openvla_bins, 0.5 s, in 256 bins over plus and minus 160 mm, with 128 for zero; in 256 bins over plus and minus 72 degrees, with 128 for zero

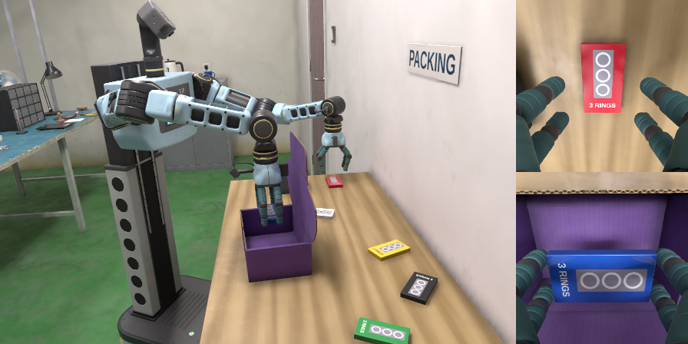R 28 98 1014, 7 94 34, -11 -33 94, 90, tips 19 -54 132, 19 53 132, -19 53 132, -19 -53 132. L 278 -21 1474, 7 94 33, 100 -6 -4, 64, tips 19 41 131, 19 -40 132, -19 -40 132, -19 40 132. Base. Camera 548, -7 -94 -33

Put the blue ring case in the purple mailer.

128 128 128 128 128 128 198 128 128 128 128 128 128 128 128 128 128 128 128 127 128 129 128 128 128 146 128 128 128 128 128 128 128 128 128 128 128 128 128 128 128
